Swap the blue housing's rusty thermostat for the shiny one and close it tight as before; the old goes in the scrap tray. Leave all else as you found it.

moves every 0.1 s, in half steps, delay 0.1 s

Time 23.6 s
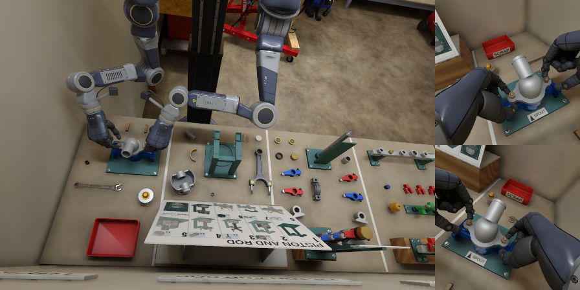C562 R435701350536593502505500400012t515530624i514570626m506544575r490540566l478539560e455687429 L461701349455589505511500599011t517471624i516433625m506456574r490460566l479461560e565661367

R470500465 L464498469i500501500e461484485
R427500489 L426498502e430484488
R438500523 L446498534e452496499
R474500545t494507499 L483502552t509497501e488512510
R533500538t499502500 L540502533e537518511
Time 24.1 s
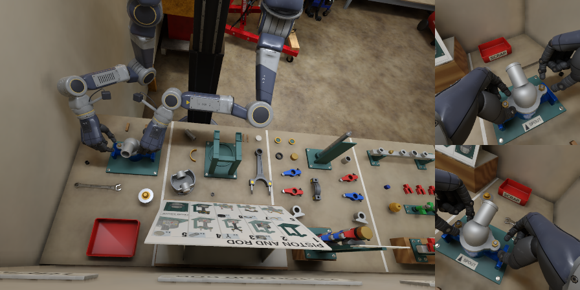C562 R427701347536593503506500400011t515528624i515565625m506544575r490540566l478539560e445685428 L454700348455589505511500599012t514472624i516436625m506456574r490460566l479461560e559659365

R573496514 L574498503t501499500e568514511
R563496480 L559500471i499503500e552502503
R534500459 L517498457e511488492
R468500466 L461498470e461482483
R427500489 L426498502e431484486
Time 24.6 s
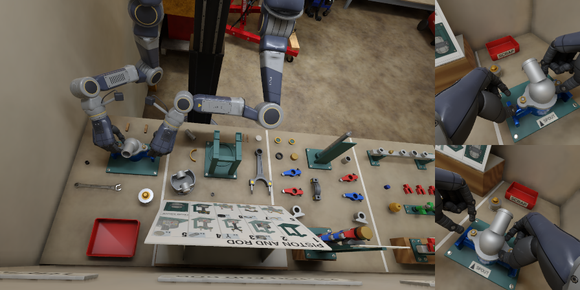C562 R437700345535593503506501400011t515528625i515565625m506544575r490540566l478539560e452686429 L463700343455589505510500599010t515471625i515435626m506456574r490460566l479461560e568660367

R438500523 L446500534e451498500
R475500546t495508498 L481502553t511498501e486512511
R534500539t499502499 L537502534e536518513
R573496514 L575500506t500499500e570516512
R562496479 L561500472e553502501
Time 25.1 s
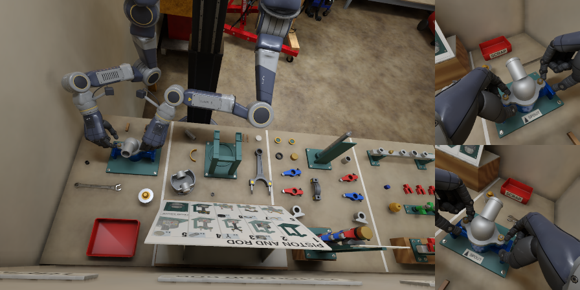C562 R431701351536593501505500400010t515530624i515566625m506544575r490540566l478539560e451686429 L458700350455589504511501599014t516471625i515429627m506456574r490460566l479461560e561660367

R535498457 L517498457i500505499e512488490
R468498466 L461498470i500501500e461482485
R430502488t501500501 L428498498e433484487
R446502511t497501500 L455498520
R484502523t491506499 L492498525t508495500
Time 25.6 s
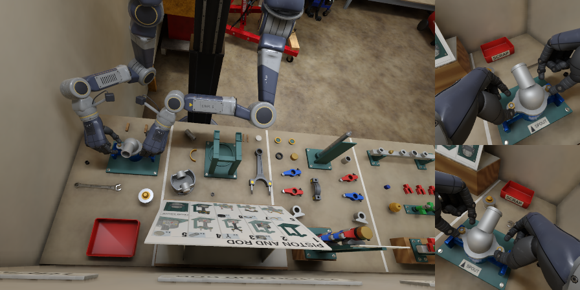C562 R430700344535593503506501400014t519525625i515565625m506544575r490540566l478539560e445685427 L455700345455589505511500599015t510476625i515435626m506456574r490460566l479461560e561658365

R520500519 L514500516
R531496509t500501500 L522498504
R525496503 L517498502
R513498504 L510500503t499500500
R503500504
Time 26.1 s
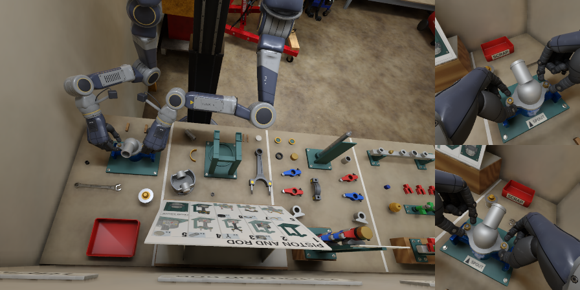C562 R433700347536593502506500400010t515529624i515565625m506544575r490540566l478539560e449686429 L458700347455589505511500599010t515471625i515435626m506456574r490460566l479461560e562660366

hold
L501498503
hold
hold
hold
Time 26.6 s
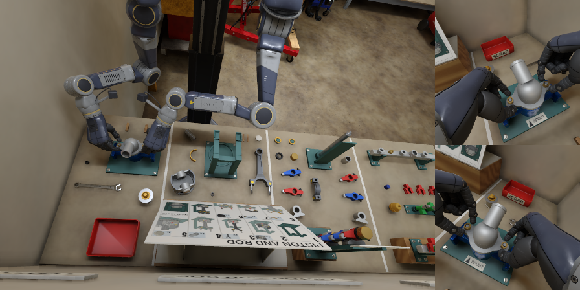C562 R433700347536593502506500400010t515529624i515565625m506544575r490540566l478539560e450686429 L458700347455589505511500599010t515471625i515435626m506456574r490460566l479461560e562660366

hold
R504498502
hold
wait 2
R478500500 L485498504
R460500500e460494500 L472498506
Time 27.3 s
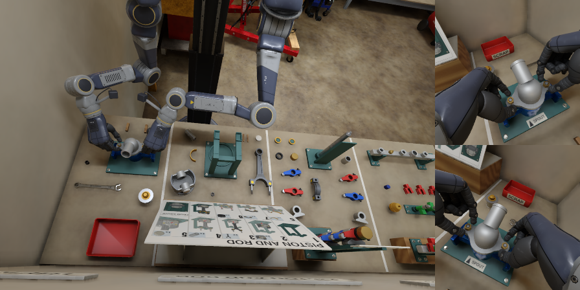C562 R433700347536593503506500400010t515529624i515565625m506544575r490540566l478539560e450686429 L457700347455589505511500599010t515471625i515435626m506456574r490460566l479461560e562660366

R468498511 L481500515
R495498524 L502500523e504502502
R540498522 L543498517e540506504
R573498509 L572498499i500501499e569512509
R559498480 L556500472e550502502
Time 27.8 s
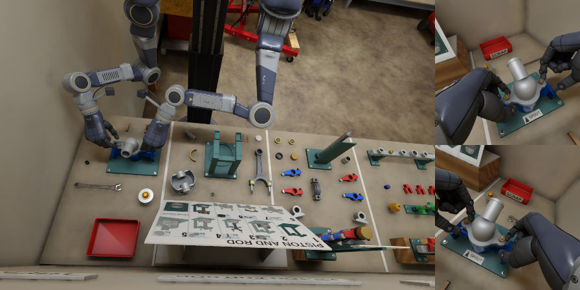C562 R431700350535594502505500400011t515529624i515567626m506544575r490540566l478539560e451686430 L459700350455589504511501599013t515471625i515430627m506456574r490460566l479461560e562660366

R528500460500496500500 L514498458i500504499e512488490
R465500467 L460498472500500500500i500501500e461482483
R427500489 L426500502e432486489
R440500522 L447500532e451498500
R472498544t491507499 L487498545t507496500e488508507
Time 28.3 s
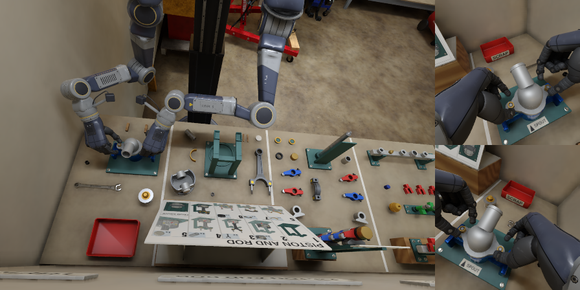C562 R429700345535593503507500400014t519525625i515565625m506544575r490540566l478539560e444685428 L455700345455589505511500599014t511474625i515435626m506457574r490460566l479461560e561658365

R535498537t497502499 L541500531e537516511
R573496514t499500500 L574498503t501499500e568514511
R561496481 L558500473
R530500461 L513496460
R465500467 L460498474
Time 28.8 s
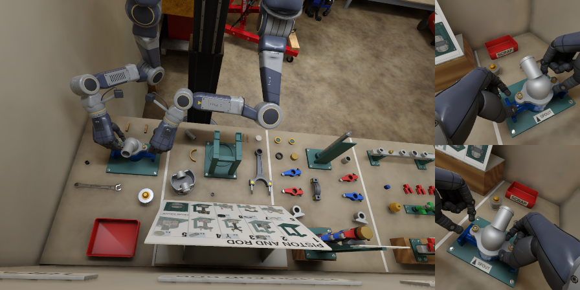C562 R438700347535594502507500400011t515529624i515565625m506544575r490540566l479539560e454687430 L464700346455589505511500599010t515471625i515435626m506457574r490460566l479461560e568661367

R427500489 L426500502e431484486
R438500521 L447500532e451492496
R477498542t495508498 L486498547e488508507
R535498537t499502499 L541500531t502498499e537516511
R574496516 L574498503e569514509
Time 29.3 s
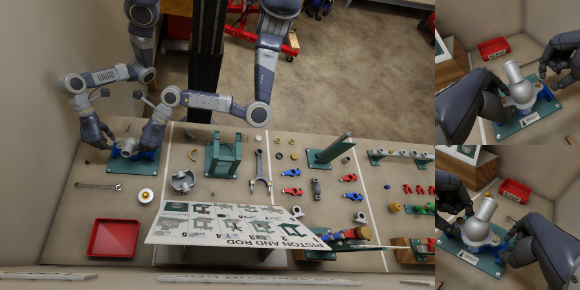C562 R428701349536593502506500400010t515529624i515565625m506544575r490540566l478539560e446686429 L454700350455589505511500599011t515471625i515434626m506456574r490460566l479461560e559659366

R562496482 L558500473e550502502
R528500460 L514498458e511490492
R465500467 L460498474e461482485
R427500489 L426500502e432484489
R438500521t497502500 L447500532e452496499
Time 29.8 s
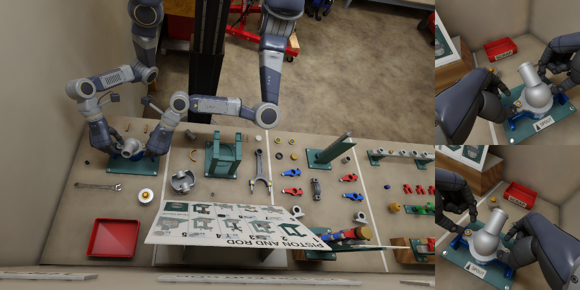C562 R434700344536593503508501400016t520523625i515565625m506544575r490540566l479539560e447686429 L458700344455589505511500599012t513473624i515435626m506457574r490460566l479461560e565659365

R479498543t496508499 L491498542t503496500
R538498536t500502500 L545498531
R575496515 L576496504e568514511
R560496482 L555500474e549498500
R526500461 L509500458
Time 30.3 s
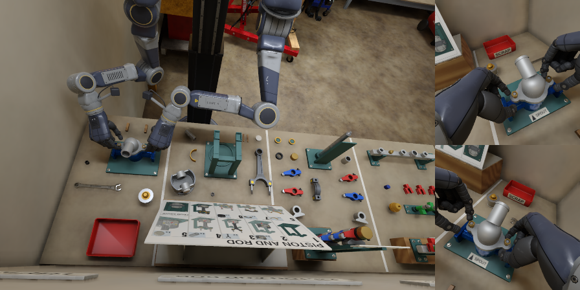C562 R438700348535593502507500400011t515529624i515566625m506544575r490540566l479539560e454687430 L464700347454589505511500599010t515471624i515435626m506457574r490460566l479461560e568660367

R463500466 L458500473
R427500489 L426498502
R440500522 L448498533e451494496
R479498543t495508498 L490498544e489504504
R538498536t499502499 L543500530e538514510
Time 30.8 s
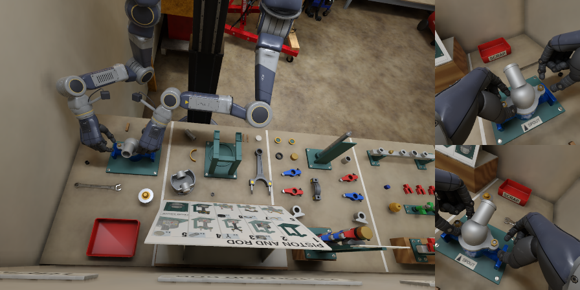C562 R427701348536593502507500400011t515529624i515565625m506544575r490540566l479539560e446686429 L453700349455589505511500599011t515472625i515434626m506456574r490460566l479461560e559659365

R575496515 L576498504e569514509
R560496482 L557498474e550502502
R524498460 L511498459e509488491
R463500466 L456500472e461482485
R427502489e431488495 L426500502e432486489
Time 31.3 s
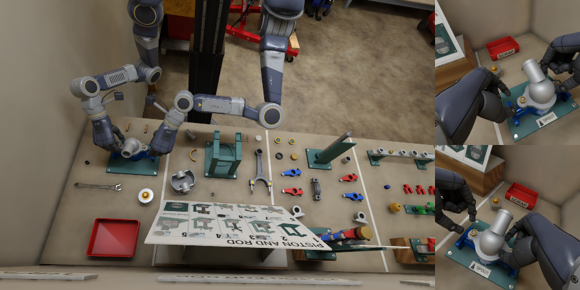C562 R437700345535594503507500400011t515529624i515565625m506544575r490540566l479539560e450686429 L463700343455589505511500599011t515471625i515435626m506456574r490460566l479461560e568659366

R440500522 L448498533
R482498545t497506499 L492498543
R540498537t499501500 L545498531t500499500
R575496515 L576498504e569512509
R560496482 L555500474e549496500
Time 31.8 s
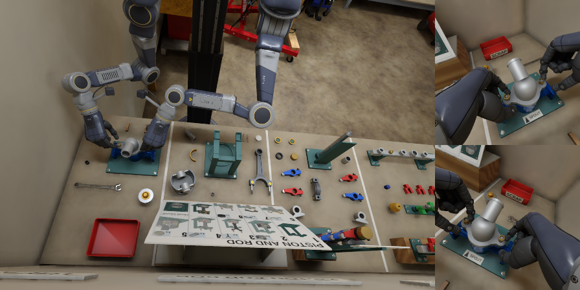C562 R432700350536593501506499400012t515529624i514568626m506544575r490540566l478539560e450686430 L459700349455589504511501599013t515471625i515431626m506456574r490460566l479461560e562660366

R519498460 L509498458e507486490
R463500466 L455500474e461484485
R428502487 L427500500e433486487
R450500511 L455498518
R493498523t498506499 L499498520t503495499
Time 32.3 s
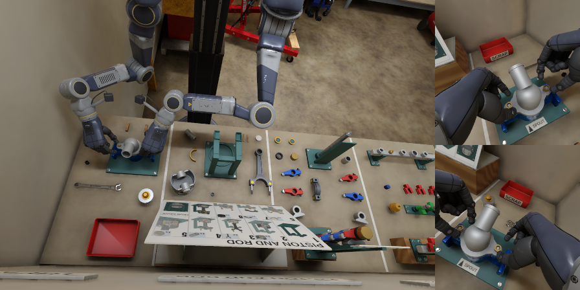C562 R429700344536593502507500400013t516526625i515565625m506544575r490540566l478539560e443685429 L454700345455589505511500599013t514474625i515435626m506457574r490460566l479461560e560658364

R524498519t500502500 L521498517
R533498510 L523500507
R522500504 L514500503
R510500503 L506500501t500501500
hold
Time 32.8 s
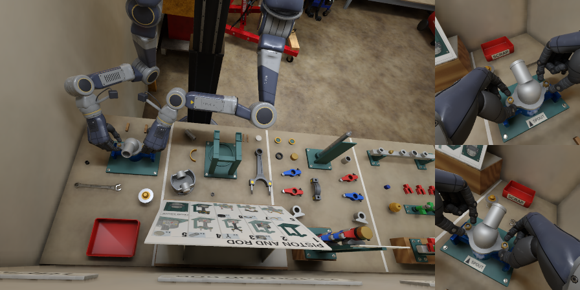C562 R433700347536593502507500400010t515529624i515565625m506544575r490540566l479539560e448686430 L458700347455589505511500599010t515470624i515435626m506457574r490460566l479461560e562659365

hold
hold
L504498502
hold
hold
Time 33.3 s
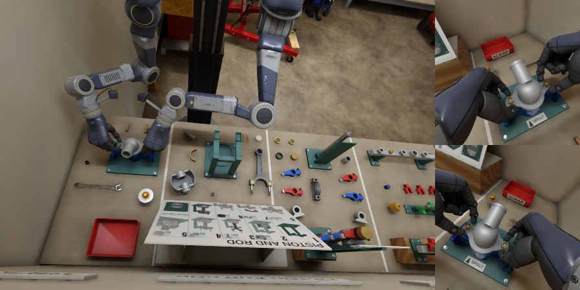C562 R433700347536593502507500400010t515529624i515565625m506544575r490540566l478539560e449686430 L458700347455589505511500599011t515471624i515435626m506457574r490460566l479461560e562659365

Rt500505500i500496500 Lt500496500i501506500
hold
Rt500505500i500496500 Lt500496500i501506500
Rt500504500i501495500 Lt500496500i500506500
Rt500499500 Lt500496500i500503500
Rt500502499i500499499 Lt500498499i500504498
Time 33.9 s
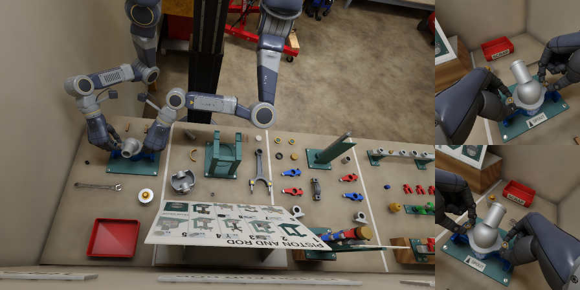C562 R433700347536593502507500400003t515534625i516560626m506544575r490540566l478539560e449686430 L458700347455589505511500599004t515467624i516441626m506456574r490460566l479461560e562659365

Rt501507498i501496498m500500499r500500499l500501499 Lt500494498i501508497m500500499r500499498l500500498
Rt501512496i501492497m500500497r500500497l501500498 Lt501490497i502512496m500500497r500500497l501500497
Rt501513496i501490497l501501497 Lt501489497i502512496
Rm500500497r500500497 Lt501489497i502512496m500500497r500500497l501499497
Rt502511497m500500497r500500497l501500497 Lm500500497r500500497
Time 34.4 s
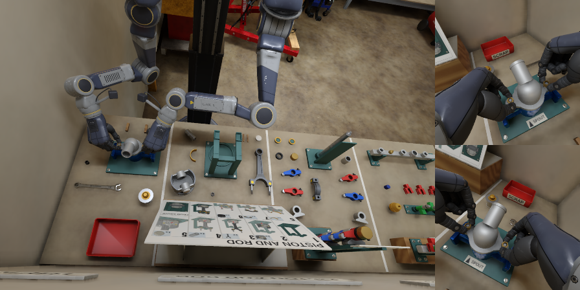C562 R433701347536593502507500400001t515535624i516559625m506544572r490540564l479539558e449686430 L457700347455589505511500599002t515466624i516443626m506456572r491460563l479461557e562659365

R502494501m500500497r500500497l500500498 L503496504m500500497l500500498
R502492501m500500497r500500497l500500498 L503492504m500500497r500500497l500500498
R504490502m500500497r500501497l500500498 L502490501
R503482504 L503484504m500500497r500499497l500499498
R501470507m500500497r500501498l500501498 L504472506
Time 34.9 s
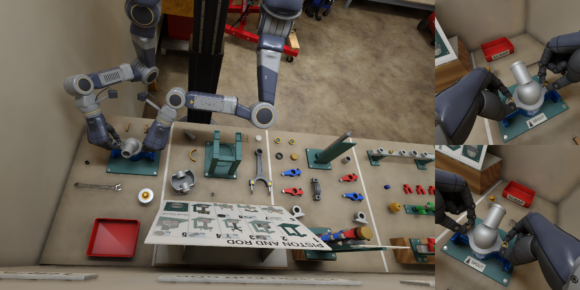C562 R433699347536593502507500400001t515535624i516558625m506544568r490540559l479540554e448686430 L457699347455589505511500599002t515466624i516443626m506456567r491460559l479460554e562659365

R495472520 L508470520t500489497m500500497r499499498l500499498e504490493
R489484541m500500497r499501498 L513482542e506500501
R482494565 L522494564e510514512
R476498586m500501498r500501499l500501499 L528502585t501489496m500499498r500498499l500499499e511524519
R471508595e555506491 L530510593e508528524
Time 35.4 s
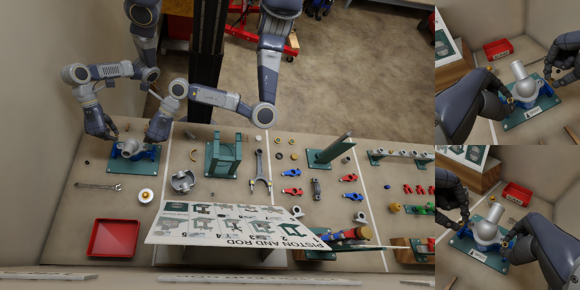C562 R431694355536593502507499400001t515535624i516558625m507544564r490542557l478541552e451686431 L460694355455589505511500599002t515466624i516443626m507456564r490459557l478459551e563659366

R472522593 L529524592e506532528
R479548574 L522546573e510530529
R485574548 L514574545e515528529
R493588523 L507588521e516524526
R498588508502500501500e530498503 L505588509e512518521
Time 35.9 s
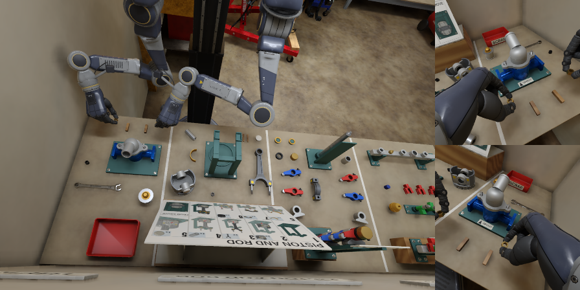C562 R424705376536593501506499400002t515535624i516558625m507545563r490542556l478542551e465687428 L467705376455589504511501599000t515462623i517448624m507455562r490457556l478458551e566667373

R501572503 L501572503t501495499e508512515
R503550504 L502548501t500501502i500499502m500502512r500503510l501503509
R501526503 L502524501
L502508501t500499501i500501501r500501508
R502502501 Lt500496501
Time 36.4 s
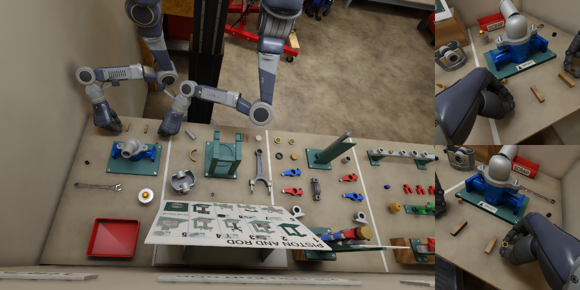C562 R424722377536593502506500400002t515535624i516558625m507545563r490542556l478542551e470686429 L467722376455589505511500599000t515462624i517448626m507457572r490460564l479461558e567671378

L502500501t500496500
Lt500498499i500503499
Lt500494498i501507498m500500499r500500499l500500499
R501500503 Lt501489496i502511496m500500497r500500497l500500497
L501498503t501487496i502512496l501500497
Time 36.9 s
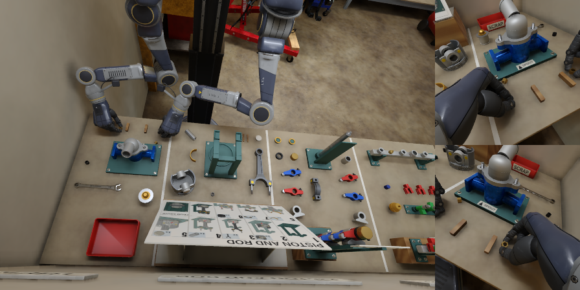C562 R424722377535593502506500400002t516535624i516559625m507545563r490542556l478542551e470686429 L467721377455589505511500599000t516461625i517450625m507457574r490460566l479461560e568671378

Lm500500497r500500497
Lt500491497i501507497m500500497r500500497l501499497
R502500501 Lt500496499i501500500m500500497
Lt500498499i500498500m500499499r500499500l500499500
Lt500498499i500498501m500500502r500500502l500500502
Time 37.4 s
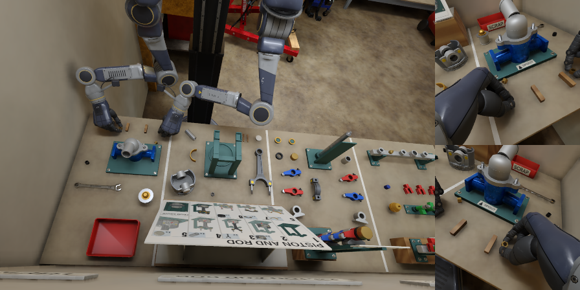C562 R424722377535593502506500400002t516536624i516559625m507545563r490542556l478542551e470686429 L467721377455589505511500599000t515461625i517451625m507457569r490460561l479460555e568671378

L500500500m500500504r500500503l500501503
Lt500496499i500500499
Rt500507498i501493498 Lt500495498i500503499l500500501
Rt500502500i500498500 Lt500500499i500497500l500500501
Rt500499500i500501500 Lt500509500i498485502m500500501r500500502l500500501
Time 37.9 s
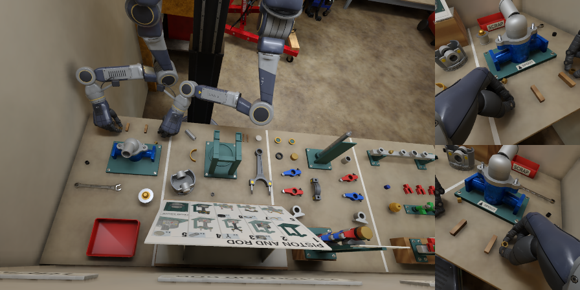C562 R424722377535593502506500400002t516536624i516559625m507545563r490542556l478542551e470686429 L467721376455589505511500599000t515461624i517450625m507457572r490460564l479461558e567671378

Rt500497500i500502500 Lt500513500i498479502m500500502l500500502
Rt500496500i500503500 Li498481501
Rt500493500i500506500m500500501r500500501l500500501 Li499488499
Rt499492500i499508500m500498504r500500503 Lt500502500i499496497
Rt499492500i499508500m500499503r500499503l501498505
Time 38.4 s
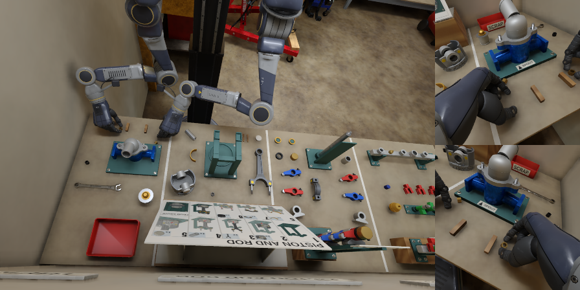C562 R423722377535593502506500400008t516531624i516563625m507545564r490542557l478542552e470686429 L467721376455589505511500599016t515474624i515431626m507457574r490460566l479461560e567671378

Rt498493500i499506500m500499507r500498507l500499503 Lt500499500i500501499
Ri499505500m500500505l501497504 Li500501501
Rt499499500i500502500m500500507r500499506l501499505
Rt500511498i501490498m500500503r500500502l501500503 Lt500499500
Rt502525493i504476493m500500499r500501498l500501499
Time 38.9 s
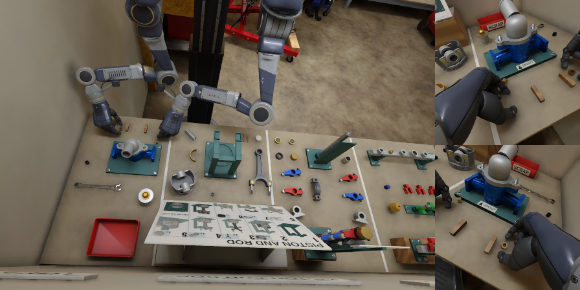C562 R424722377536593502506500400016t516526624i515569625m507543573r490540565l479539558e470686429 L467721376455589505511500599015t515474624i515431626m507457574r490460566l479461560e567671378

Rt504537484i506465484m500500497r500500497l500500497
R501490503i505473486m500500497r500500497l501500497 L501494503
R500474504t501520492i502483493m500500497r500500497l501501498 L501482503
R502452510t501511496i501491497m500500497l501501498 L501464503
R506432529t500503499i500499500m500500497r500500497l500500498 L503444504e498488486
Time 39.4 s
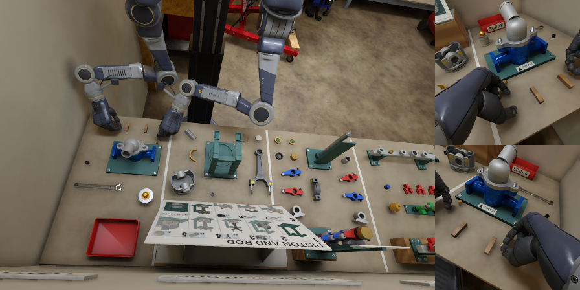C562 R424716378536593502506500400000t516541621i517554622m507543568r491541561l479540555e470686429 L467717377455589505511500599014t515473624i515432626m507457574r490460566l479461560e567671377

R508430542t500494502i499507502m500500497l500500498 L503436504e495486482
R507452532t500489503i499511503m500500497r499501497l500500498 L501448503
R505474518i498509503m499500502r499501502l500500502 L501464503
R503484512t500491502i499507502m499500509r500500508l500499507 L500472504
R503486512e494500508 L499472502
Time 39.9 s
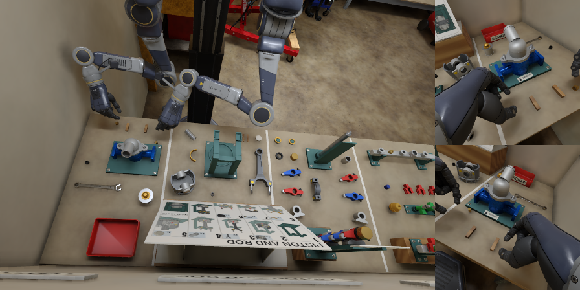C562 R425705385535594502506500400008t515531624i515564625m506543567r490541560l479540554e469686428 L467705377455589505511500599014t515473624i515432626m507457574r490460566l479461560e566668375

R502486510e492500512 L501472503
R504490506r500500501e494500508 L501470503
L501470503
R501498503 L501482503
hold
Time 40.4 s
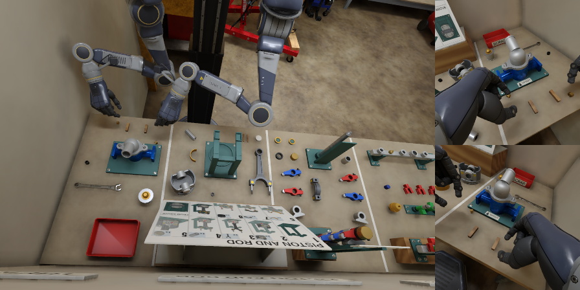C562 R425703386536593502506500400014t515527625i515567626m506543574r490540566l479539560e468686430 L467698377455589505511500599014t515473624i515432626m507457574r490460566l479461560e564667373

L502498501
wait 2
Lt500504501i500495501m499500504
Lt500516502i500483502m499496521
Lt500529501i503472501m498473543
Lt500533498i506471498m497449544
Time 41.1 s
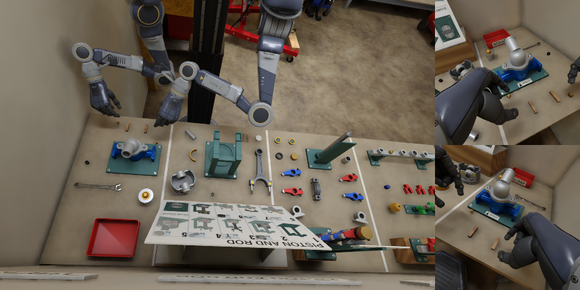C562 R425703386536593502506500400014t515527625i515567626m506543574r490540566l479539560e468686429 L467698377455589505511500599031t515483626i515419628m506456589r490460566l479461560e564667373

Lt500524497i506480496m500444526
Lt500512497i506490497m503466506
Lm503483500
Li502498499
hold
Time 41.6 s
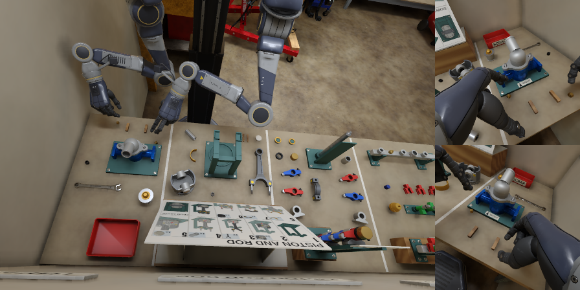C562 R425703386536593502506500400014t515527625i515567626m506543574r490540566l479539560e468686429 L467698377455589505511500599096t515512623i523397625m506395625r490460566l479461560e564667373

hold
Rt499497501i499504501
Rt499486502i499517502
Rt500472501i500529500
Rt501467498i501531497
Rt501475496i501521496
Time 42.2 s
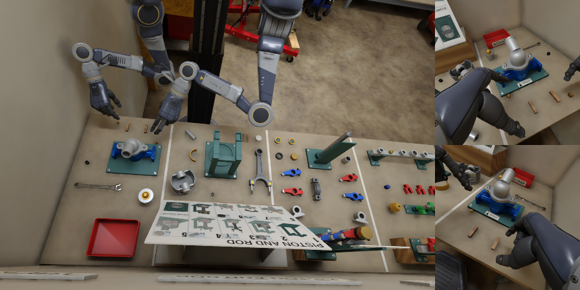C562 R425703386536593502506500400046t515506627i515591627m506544574r490540566l479539560e468686429 L467698377455589505511500599096t515512623i523399626m507394626r490460566l479461560e564667373

Rt500487497
hold
hold
Rt500507501i500497501 L499488497496510498500t500492502i501500500m500503500
Rt500515501i500489501 L493476492492520494500t500483502i500509500m500512500e499472470
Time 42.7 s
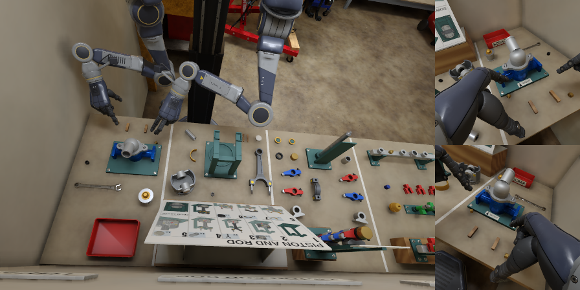C562 R425703386536593502506500400072t515488623i515605624m506544574r490540566l479539560e468686429 L467698377455589505511500599096t515512623i523399626m507394626r490460566l479461560e564667373

Rt500515499i500488501 L489464486487530489500e492456458
Rt500512494i500488498 L485456481483538485500t500489500i500507499m500511500e492446454
Rt500511487i500488488 L484456479481542484500t500499499i500506499m500510500e493440454
Rt501511485i501487483 L481460480481544484500t500497500i500503500m500504500
Rt501510488i501490486 L480468477481544484500t500498500i500503500m500504500
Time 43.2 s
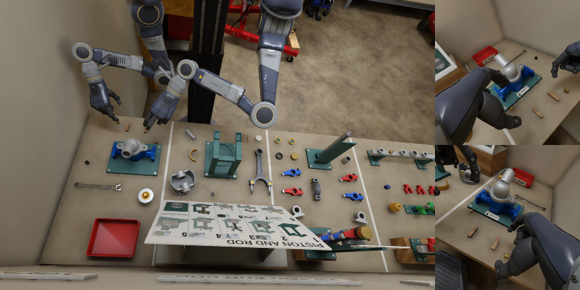C562 R425703386536593502506500400037t516511615i515583618m506544574r490540566l479539560e468686429 L463687372468595504544511589069t515495625i523411626m506411626r490460566l479461560e562652360

Rt500505494i501490493 L477478473481544484500t500490500i500503500m500503499r500500499l500500499
Rt500506498i500497498 L476486471483544485500t500499500i500502500m500502500r499500500l500501500e494442472
Rt500503500i500498500 L475492470483542485500t500490499i500505500m500506499r500500499l500500499e490442475
Rt501507498i501495498m500500499r500500499l500500499 L475496470481542484500t500504500i501500500m500500501r500500501l500500501e487448480
Rt500501500i500497500m501500500r499500500l501500500 L475498470481544484500m500499500e484448483
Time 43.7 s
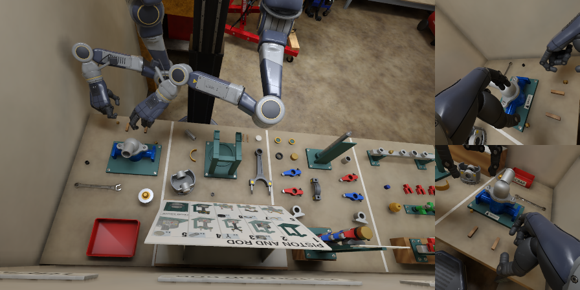C562 R425703386536593502506500400023t516521607i516574607m506544574r490540566l479539560e468686429 L457683364483598498576514564059t515489625i523415626m506415625r490460565l479461559e560639354

Rt500504499i501494499m500500499r500500499l500500499 L475498470481544484500e483446485
Rt501512496i502487495m500500497r500500497l500500498 L476496471481544484500i500499500
Rt500499501i499502501m500500501r500500501l500500501 L476496471481542484500l500500499
Rt500495501i499506502r500500501l500500501 L476498471480542486500
Rm500500502 L477506469482542487500
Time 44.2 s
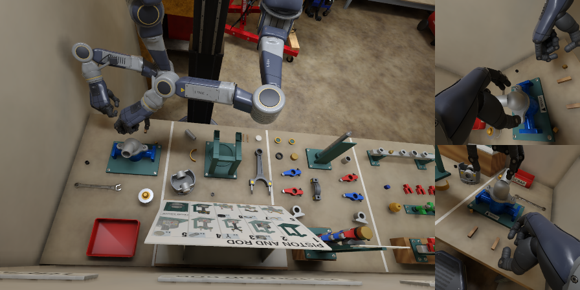C562 R425703386536593502506500400009t517530604i518563605m506543572r490540564l479539558e468686429 L450683355495599485596508525064t515493625i524414626m506414625r490460566l478461560e554625351

L479518470484538488500
L487542480488524492500e479508506
L498562490495510497500e490524506
L504558497
L503538499
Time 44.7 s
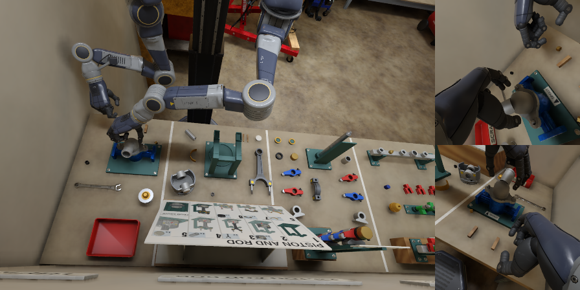C562 R425703386536593502506500400020t517522606i517571607m506543574r490540566l478539559e468686429 L445692348499597474600500498064t515493625i524414626m506414625r490460566l478461559e547624352

L504518502
L503504504
hold
L501498503
Lt500497500i500503500m500504500
Lt500496500i500504500m500505500
